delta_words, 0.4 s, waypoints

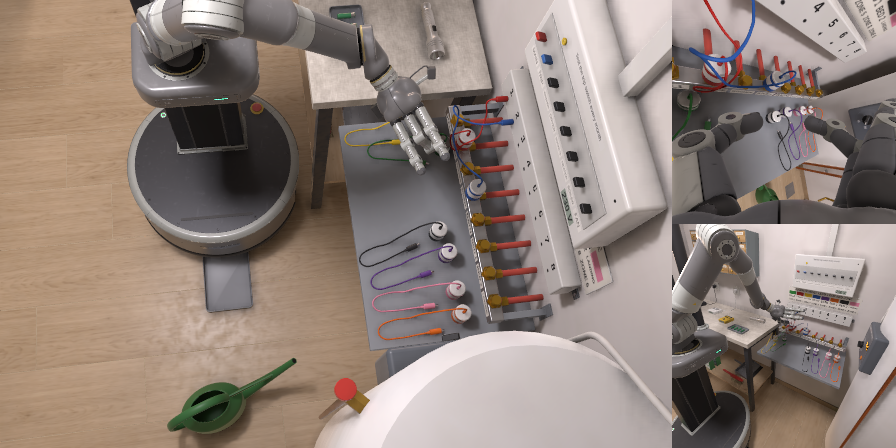R 306 1353 651, 65 54 -53, -11 -63 -77, 52, tips 0 -39 161, 30 123 159, 0 37 164, -30 124 158. Base. Camera 1597, 6 95 31, 100 -6 0

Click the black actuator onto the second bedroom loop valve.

R left 3 down 109 near 95 tipaway 23 cw 11 tipright 8 open 1t500500500i500502498m500500500r500502498 B500500500
